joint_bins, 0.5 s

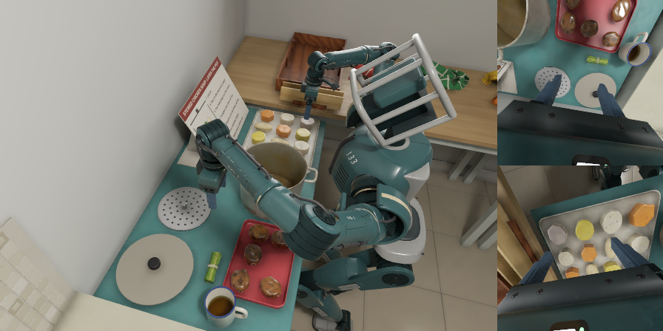R joints 32 104 -17 133 -70 93 -142, 278 -364 159, 0 0 -100, 0 100 0, 110. L joints 140 42 -124 89 125 -95 37, 459 259 280, -1 0 -100, 0 100 0, 68. Torso joints 260. Base. Camera 252 782 985, 16 -67 -73, -97 -26 3

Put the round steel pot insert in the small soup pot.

128 128 129 128 128 129 128 255 81 65 134 40 132 135 106 107 128 128 128 128
